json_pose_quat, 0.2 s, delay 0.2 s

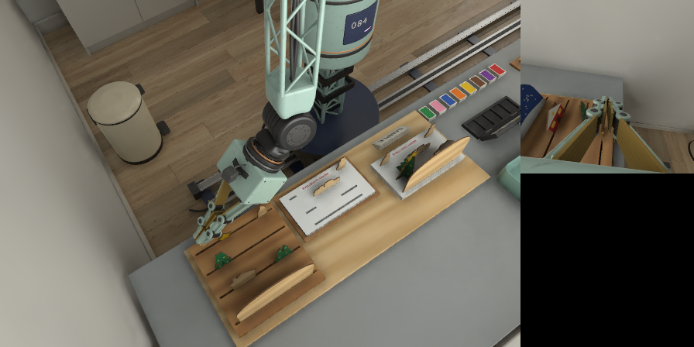R 494 -765 111, 1 -73 -69, -100 0 0, 2. Camera 895 -783 965, -47 21 -86, 54 84 -8
{"arm": {"position": [0.494, -0.765, 0.111], "rotation": [0.277, 0.650, -0.649, 0.281], "gripper": 0.002}}

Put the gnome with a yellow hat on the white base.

{"arm": {"position": [0.496, -0.672, 0.148], "rotation": [0.279, 0.650, -0.650, 0.279], "gripper": 0.000}}
